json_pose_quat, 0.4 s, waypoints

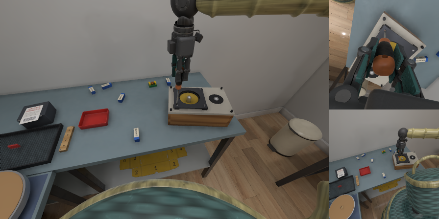R 599 -30 291, 0 -1 -100, 95 33 0, 31. Base. Head 3 46. Camera 130 4 569, 69 4 -72, 6 -100 0
{"arm": {"position": [0.599, -0.030, 0.291], "rotation": [0.003, 0.580, 0.814, -0.002], "gripper": 0.031}, "base": [0.000, 0.000, 0.000], "head": [0.058, 0.802]}

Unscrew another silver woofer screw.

{"arm": {"position": [0.599, -0.030, 0.288], "rotation": [-0.003, 0.166, 0.986, 0.001], "gripper": 0.021}}
